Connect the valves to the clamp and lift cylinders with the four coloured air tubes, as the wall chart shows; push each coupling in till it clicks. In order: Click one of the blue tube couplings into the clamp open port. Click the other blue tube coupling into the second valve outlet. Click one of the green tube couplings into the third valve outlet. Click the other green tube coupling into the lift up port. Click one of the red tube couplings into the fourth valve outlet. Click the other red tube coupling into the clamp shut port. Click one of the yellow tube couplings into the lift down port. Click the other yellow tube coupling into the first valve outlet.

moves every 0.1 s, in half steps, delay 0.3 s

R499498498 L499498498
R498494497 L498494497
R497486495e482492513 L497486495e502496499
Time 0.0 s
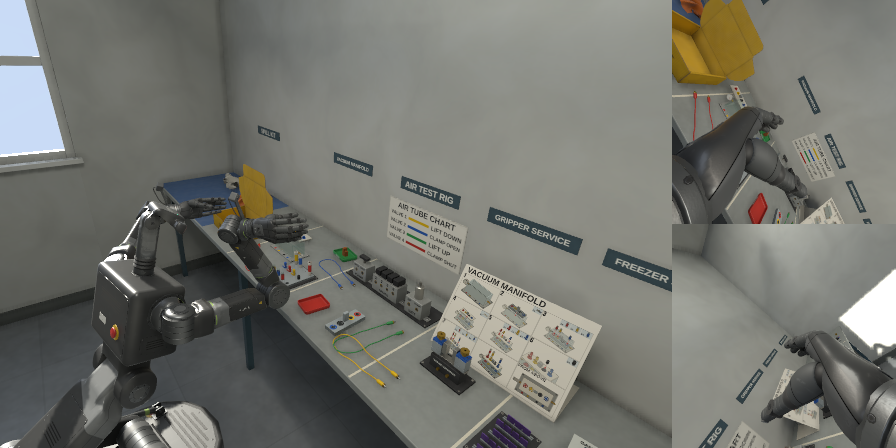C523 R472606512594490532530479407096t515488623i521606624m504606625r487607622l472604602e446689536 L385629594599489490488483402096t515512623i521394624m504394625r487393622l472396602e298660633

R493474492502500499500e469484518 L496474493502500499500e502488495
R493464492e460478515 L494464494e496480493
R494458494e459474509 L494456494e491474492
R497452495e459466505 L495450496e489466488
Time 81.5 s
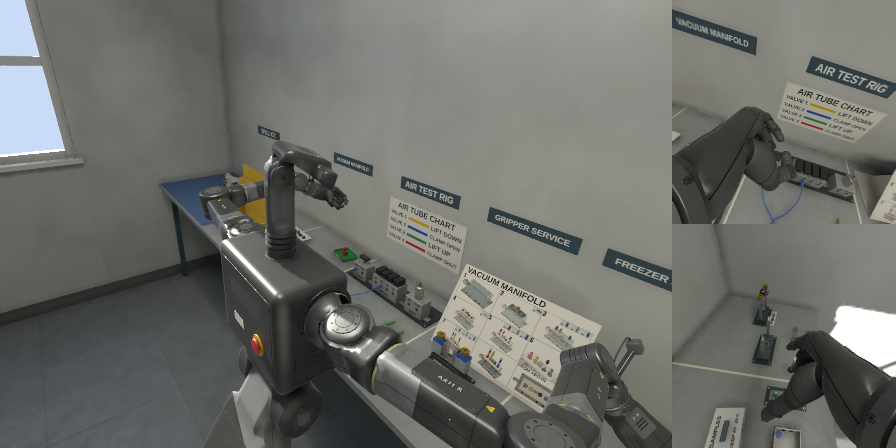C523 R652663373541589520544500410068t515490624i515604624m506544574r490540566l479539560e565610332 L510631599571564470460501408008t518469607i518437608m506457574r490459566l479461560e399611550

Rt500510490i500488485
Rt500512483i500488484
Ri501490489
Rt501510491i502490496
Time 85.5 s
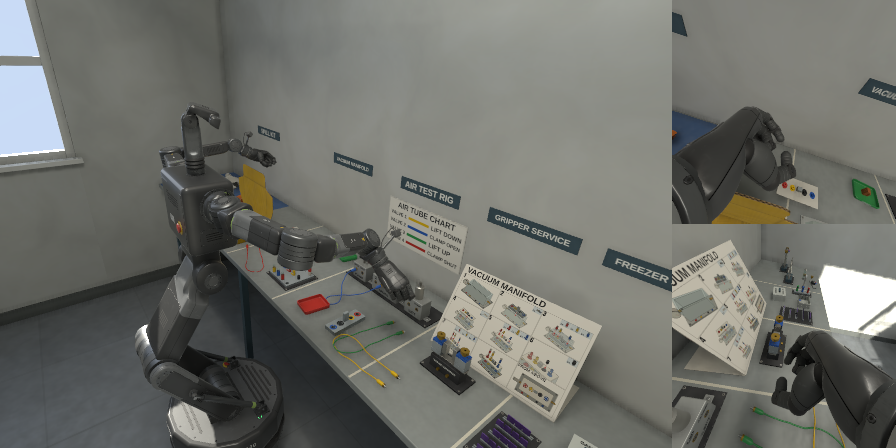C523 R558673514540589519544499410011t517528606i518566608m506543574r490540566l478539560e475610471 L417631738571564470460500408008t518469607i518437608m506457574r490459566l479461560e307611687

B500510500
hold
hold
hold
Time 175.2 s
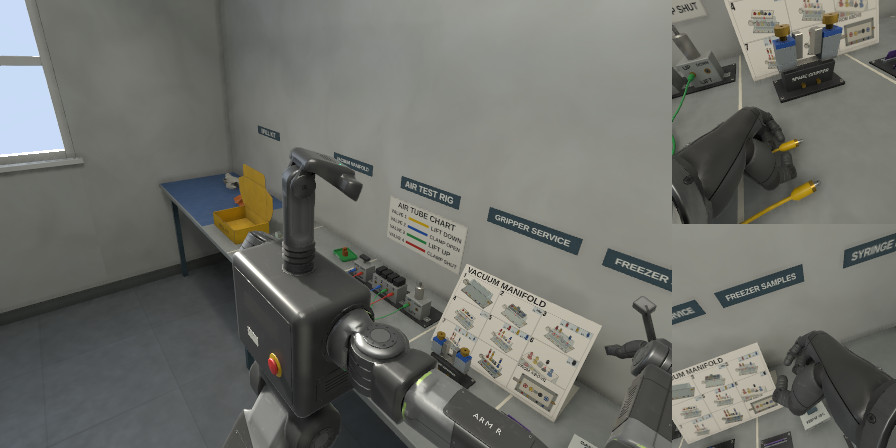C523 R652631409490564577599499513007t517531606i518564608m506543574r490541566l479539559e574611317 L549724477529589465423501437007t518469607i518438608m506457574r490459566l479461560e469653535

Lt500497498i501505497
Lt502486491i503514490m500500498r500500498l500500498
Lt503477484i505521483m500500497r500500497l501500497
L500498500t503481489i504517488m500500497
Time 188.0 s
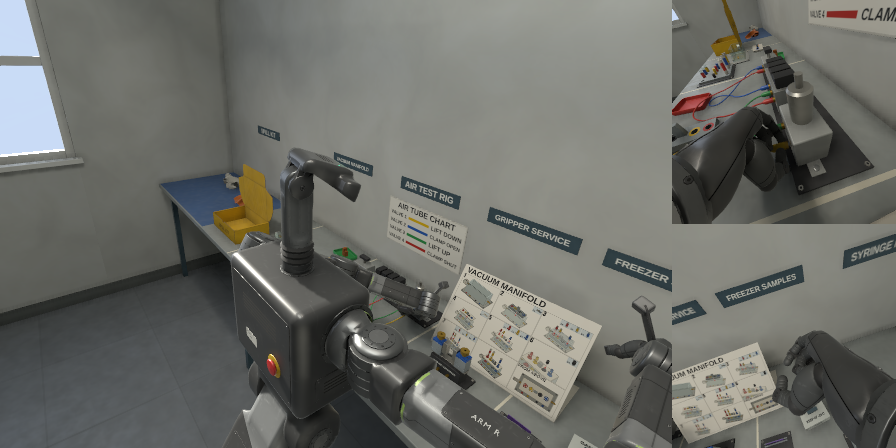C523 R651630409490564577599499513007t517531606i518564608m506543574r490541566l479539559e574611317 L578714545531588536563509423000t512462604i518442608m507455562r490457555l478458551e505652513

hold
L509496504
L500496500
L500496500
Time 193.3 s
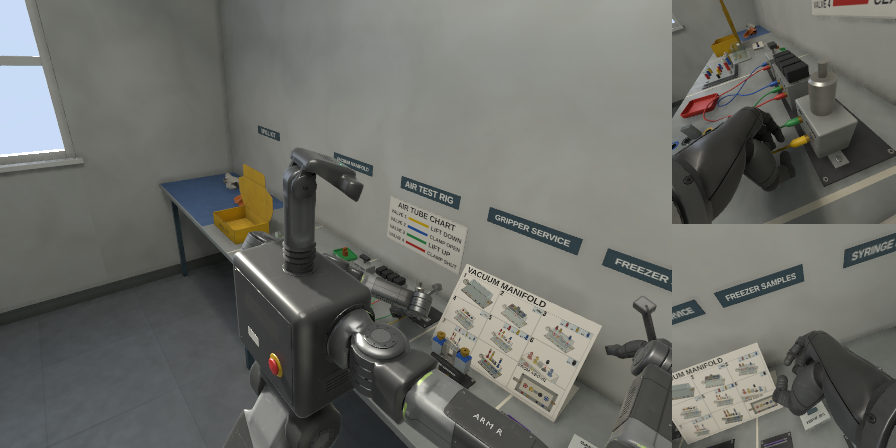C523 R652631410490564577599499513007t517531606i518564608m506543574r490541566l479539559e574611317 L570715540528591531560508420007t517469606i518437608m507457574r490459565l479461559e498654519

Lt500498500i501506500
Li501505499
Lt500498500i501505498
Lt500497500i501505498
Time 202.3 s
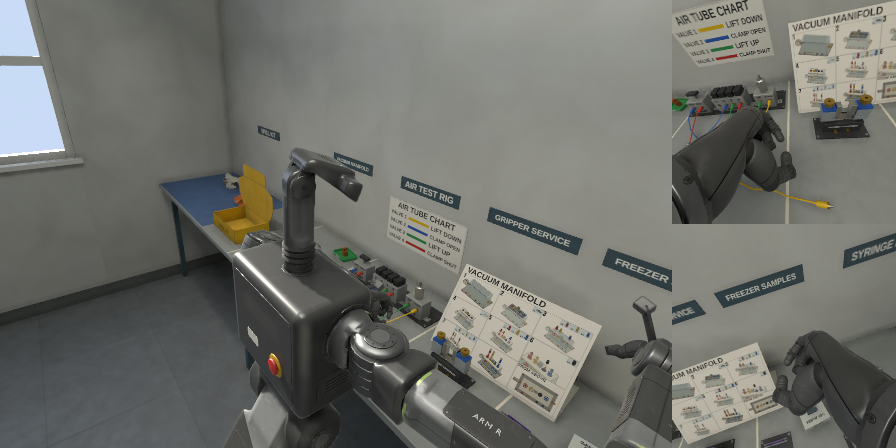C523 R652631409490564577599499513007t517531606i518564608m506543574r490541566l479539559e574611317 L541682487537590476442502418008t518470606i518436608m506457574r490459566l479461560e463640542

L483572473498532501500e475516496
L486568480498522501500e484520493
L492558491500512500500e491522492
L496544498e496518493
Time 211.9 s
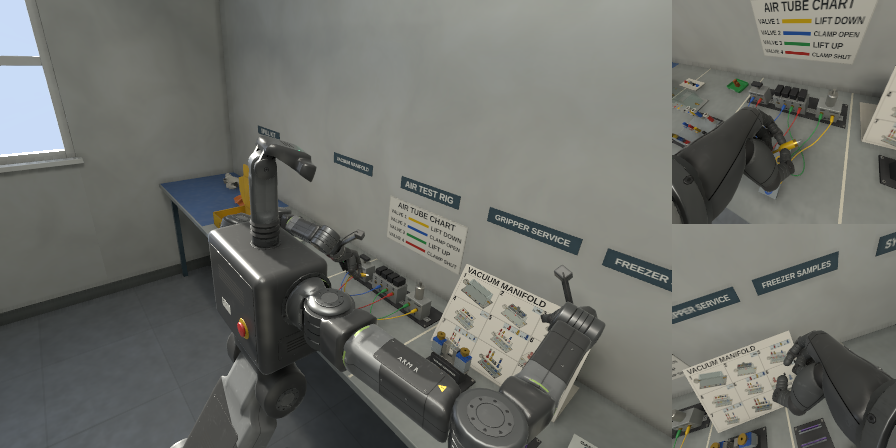C523 R631631434491564577599499513007t517531606i518564608m506543574r490541566l479539559e552611343 L522666527544589484479493402001t518465606i519444608m507454562r489457555l477458550e447634570

L513522596497468499500
L516524606497466499500
L516524606497464499500e486496503
L517530603497464499500t502484491i504516489m500501501r500500501
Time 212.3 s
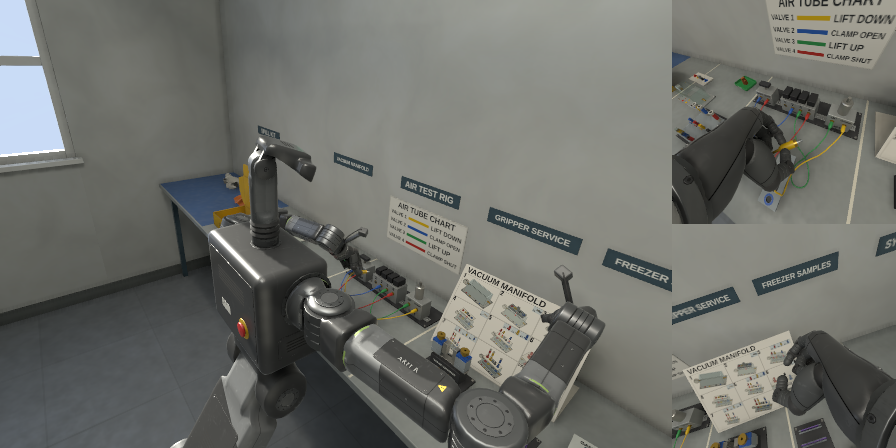C523 R631631434491564577599499513007t517531606i518564608m506543574r490541566l479539559e552611343 L524668538545588489492491401001t518465606i519444608m507454562r489457555l477458550e444634570

L517540599497462499500t502481489i504518487
L513558589497462499500t503479486i505520484l501500500
L510572575497462499500t503476484i506522482
L508588560497462499500t503474482i506524480e525534484
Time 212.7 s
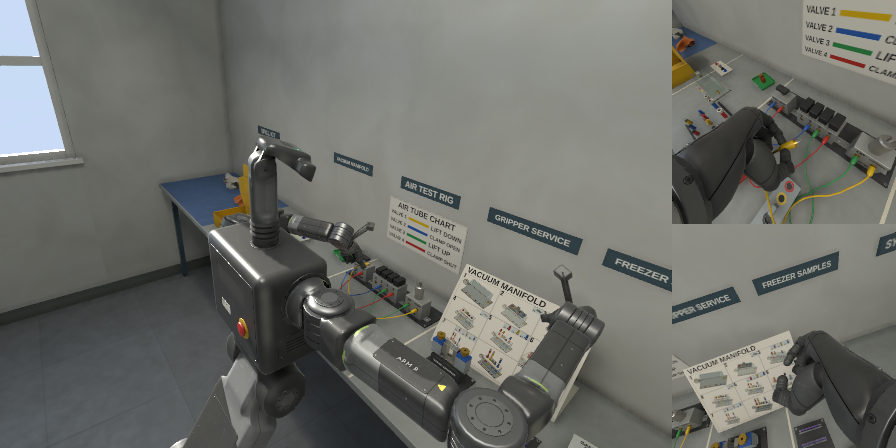C523 R631631434491564577599499513007t517531606i518564608m506543574r490541566l479539559e552611343 L528674559547588498516489402000t518465606i519444608m507455562r489457555l477458551e440634571

L508596546497464499500t503473480i506525478e530538481
L506600540499464498500e532542475
L506600536497466499500e534546471
L515588535499476498500e537538472
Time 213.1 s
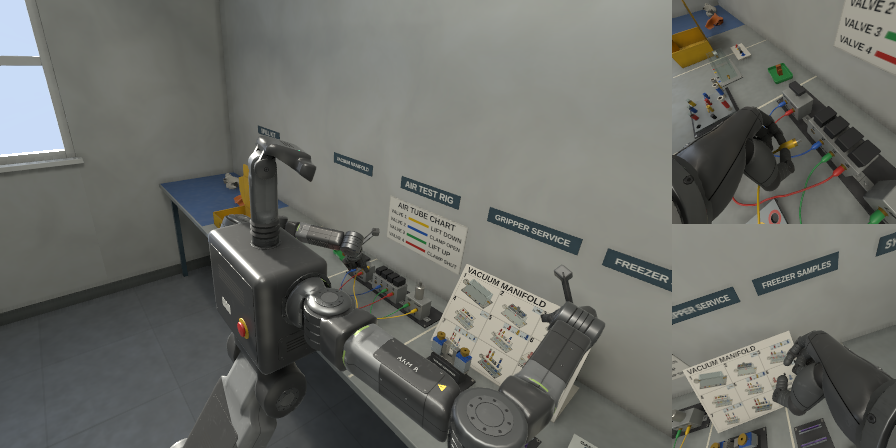C523 R631631434491564577599499513007t517531606i518564608m506543574r490541566l479539559e552611343 L531690574546588508541487410000t518464606i519444608m507455563r489457556l478458551e443640569

L523574533499486498500e538530474
L524550526
L519534517500498500500
L509518511
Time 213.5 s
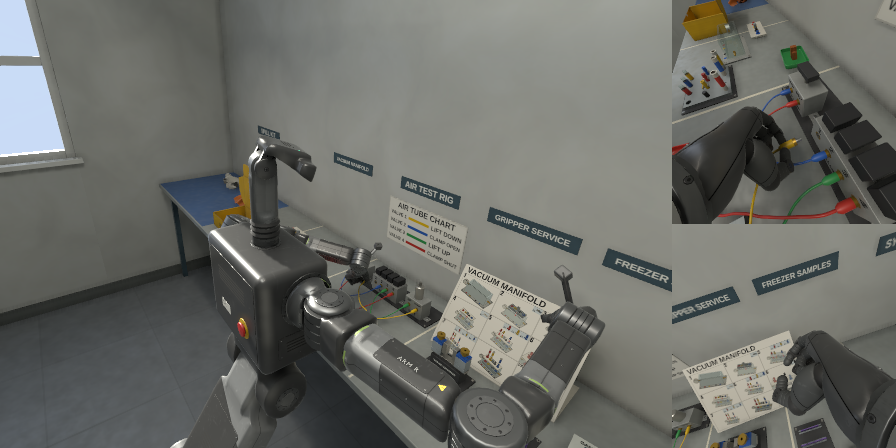C523 R631631434491564577599499513007t517531606i518564608m506543574r490541566l479539559e552611343 L534709582544588516558485420000t518464606i519444608m507455563r489457556l478458551e450648563

Lt503478484i506523481m500499499r500500499
Lt502482488i505520485m500499498r500499498l500499499
Lt502483490i504518489
Lt501486492i503515491
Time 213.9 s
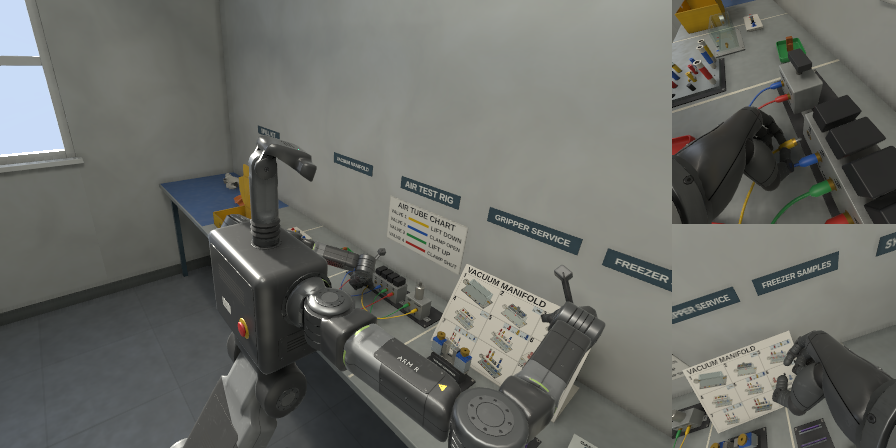C523 R631631434491564577599499513007t517531606i518564608m506543574r490541566l479539559e552611343 L537716585544588517559485421000t518464606i519444608m507455563r489457556l478458551e455651560

Ll501501500
Lm500500501r500500501l501501501
L497496499
hold
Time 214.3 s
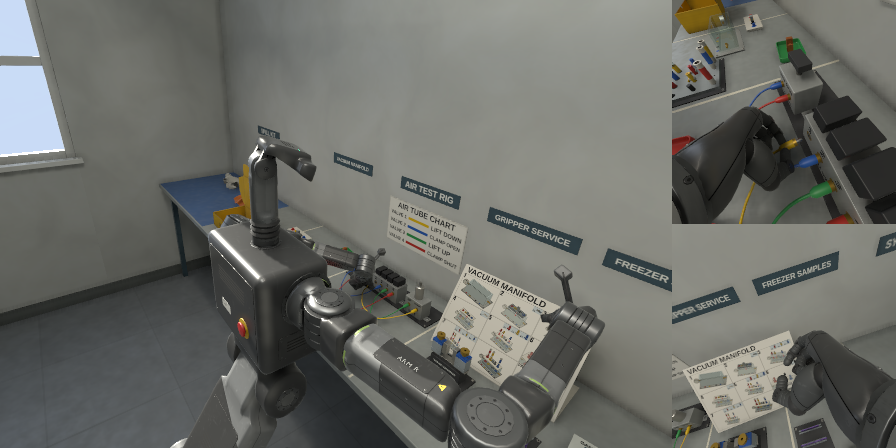C523 R631631434491564577599499513007t517531606i518564608m506543574r490541566l479539559e552611343 L537716585544588517559485421000t518464606i519444608m507454561r490456554l477457550e455651560

hold
hold
hold
hold
L500498504498500501500
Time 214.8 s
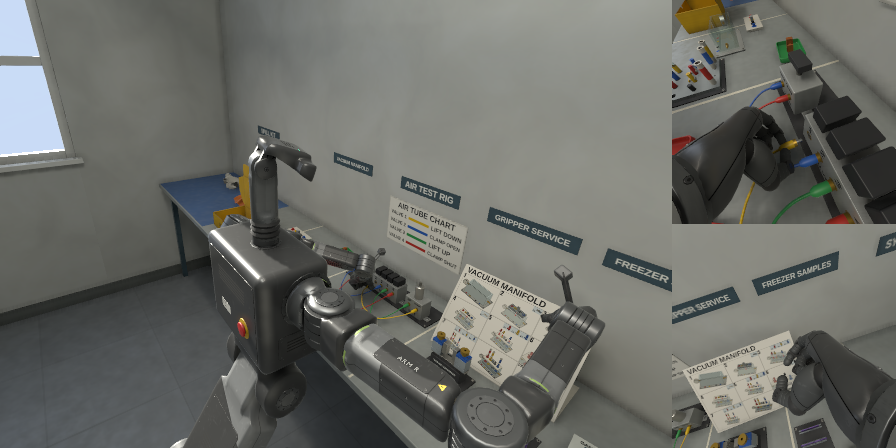C523 R631631434491564577599499513007t517531606i518564608m506543574r490541566l479539559e552611343 L537715585544588517559485421000t518465606i519444608m507454562r490456556l478458550e455651560

L504496507496498505500
L505496509494498506500
L504496507494500506500
L503496505
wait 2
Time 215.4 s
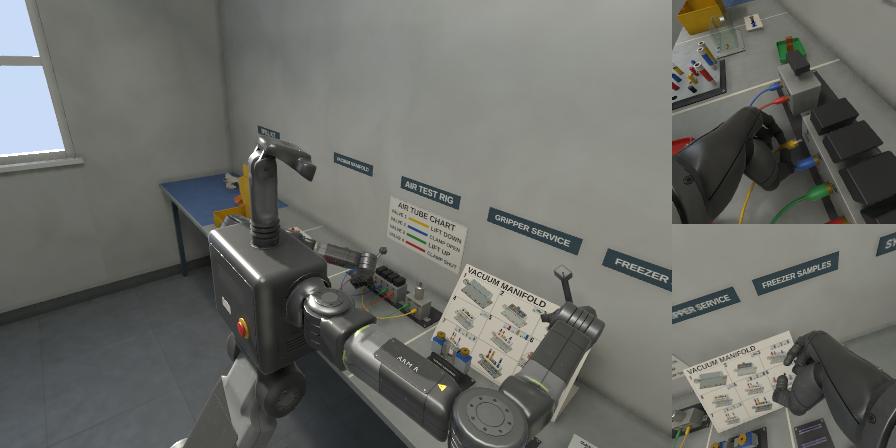C523 R631631434491564577599499513007t517531606i518564608m506543574r490541566l479539559e552611343 L538715586542590515560485422000t518465606i519444608m507454562r490456556l478458550e457651560

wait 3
L499500503
L500500504
L502500503
hold
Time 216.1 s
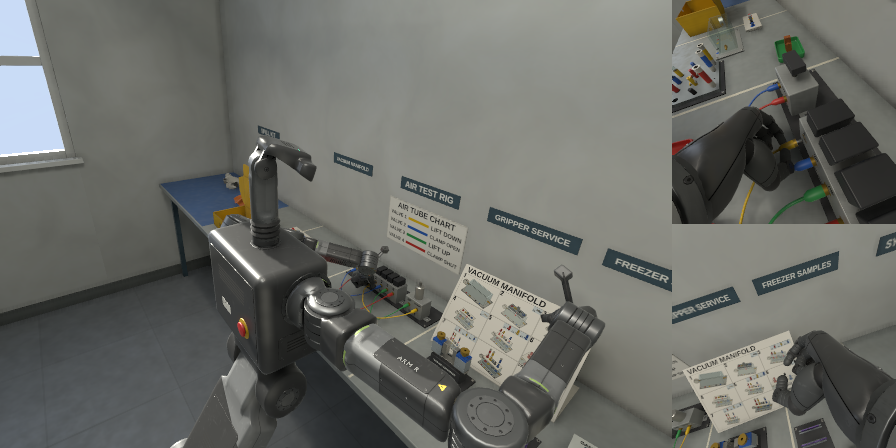C523 R631631434491564577599499513007t517531606i518564608m506543574r490541566l479539559e552611343 L538715586540590513560485422000t518465606i519444608m507454562r490456556l478458550e458650559

L501498502
L502498503
L503498505
L503498505
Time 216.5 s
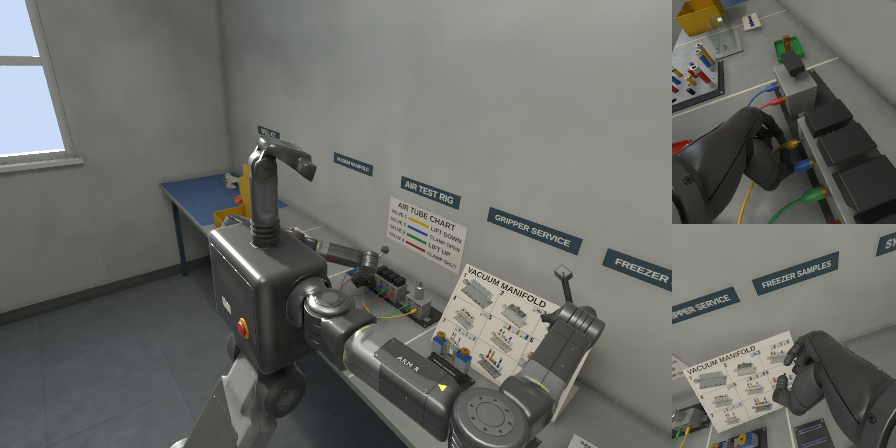C523 R631631434491564577599499513007t517531606i518564608m506543574r490541566l479539559e552611343 L539715587540591513560485422000t518465606i519444608m507454562r490456556l478458550e459650559

L502498503500500500500t502482490i503518489m500501501r500501500
Lt503480488i504520486
Lt504477485i505522483
Lt504475482i506524480
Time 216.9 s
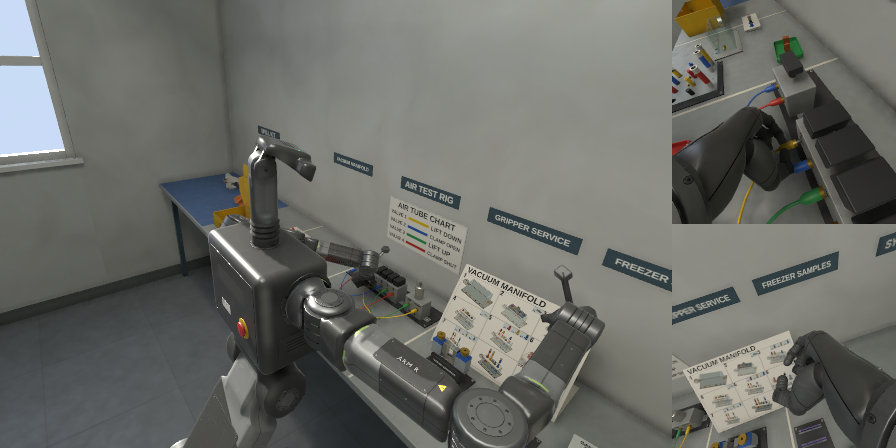C523 R631631434491564577599499513007t517531606i518564608m506543574r490541566l479539559e552611343 L539715587540591513560485422000t517465606i519444608m507454562r490456556l478458550e459650559

Lt504472480i506526478
Lt505471479i507527477
hold
Lt505472478
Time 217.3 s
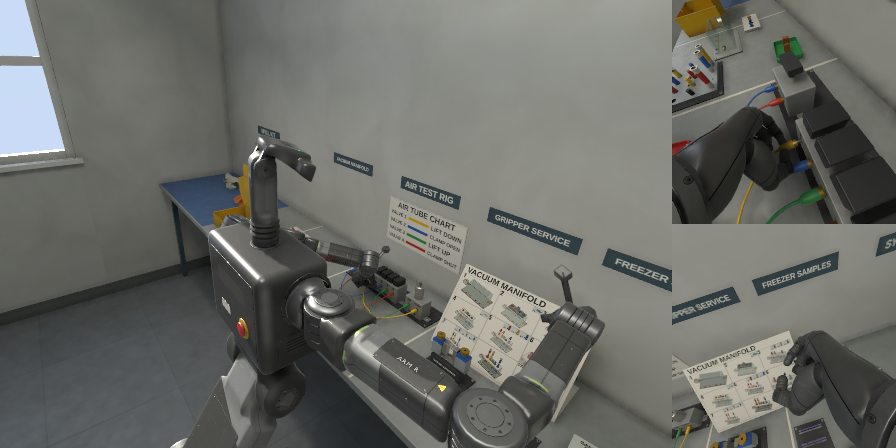C523 R631631434491564577599499513007t517531606i518564608m506543574r490541566l479539559e552611343 L540715587540591514560485422000t517464606i519444608m507455563r490457556l478458551e459650559

hold
hold
hold
hold
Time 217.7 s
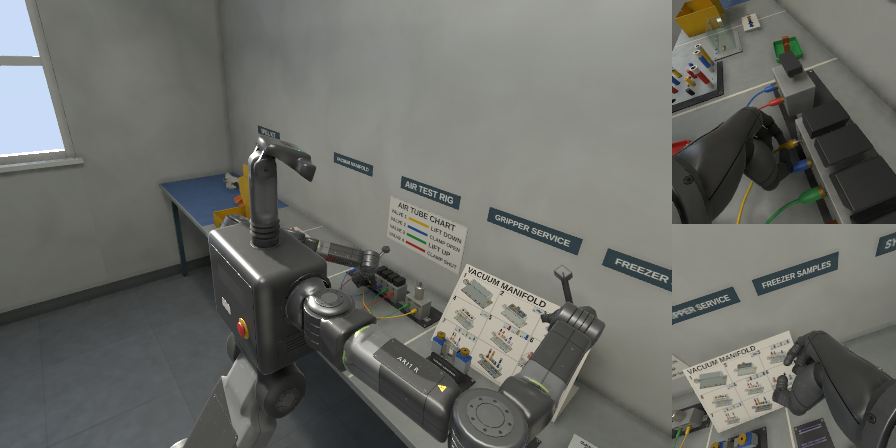C523 R631631434491564577599499513007t517531606i518564608m506543574r490541566l479539559e552611343 L540715587540591513560485422000t517464606i518444609m507455563r490457556l478458551e459650559

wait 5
L502496503500498500500
L504492502500496500500
L507490505500496500500
L510490506
L511490507
L514490508
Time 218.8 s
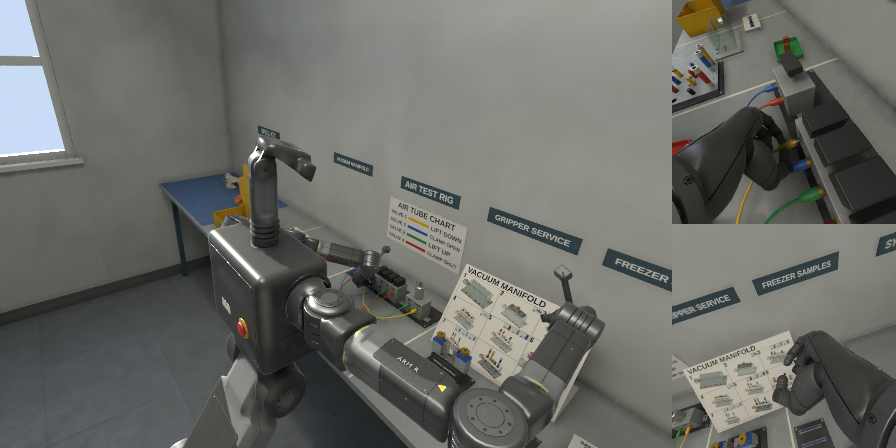C523 R631631434491564577599499513007t517531606i518564608m506543574r490541566l479539559e552611343 L540715587540591514561485422000t517463606i518444609m507455563r490457556l478458551e460650559

L517490509
L518490511
hold
hold
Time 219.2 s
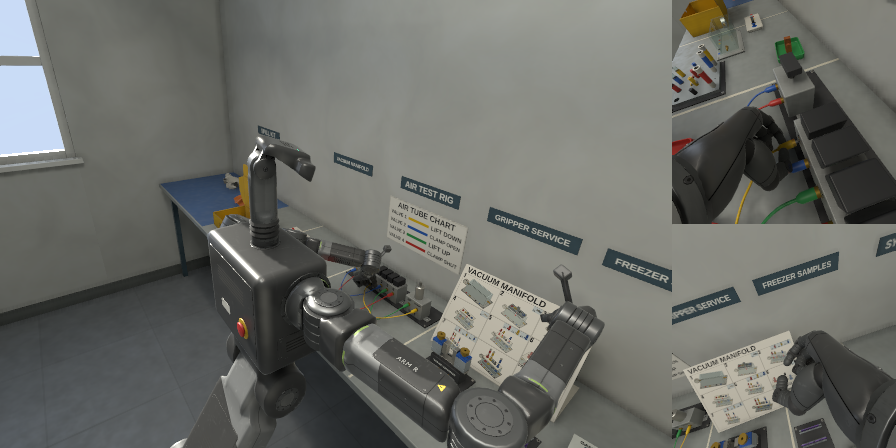C523 R630631434491564577599499513007t517531606i518564608m506543574r490541566l479539559e552611343 L540715587539591514562485423000t516463606i518443609m507455563r490457556l478458551e461650558

hold
L517492509
L519490510
L520490512
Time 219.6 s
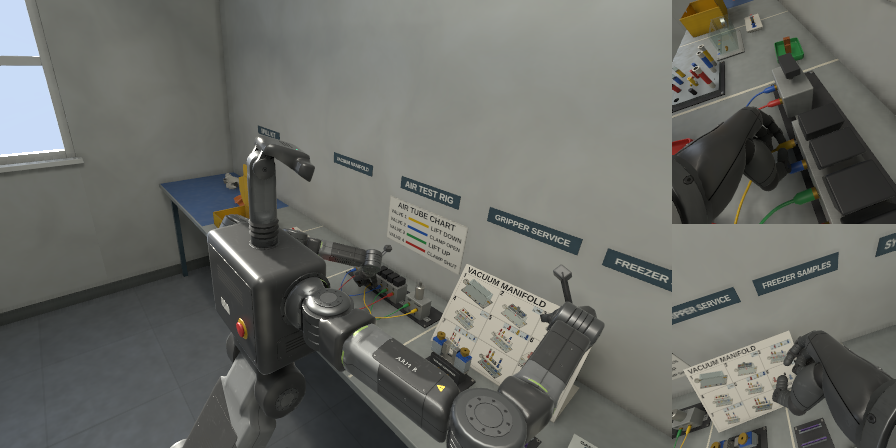C523 R630631434491564577599499513007t517531606i518564608m506543574r490541566l479539559e552611343 L541714588539591514562485423000t515462606i518443609m507455563r490457556l478458551e462650558

L522490511
L522492511
L524492510
L522492511
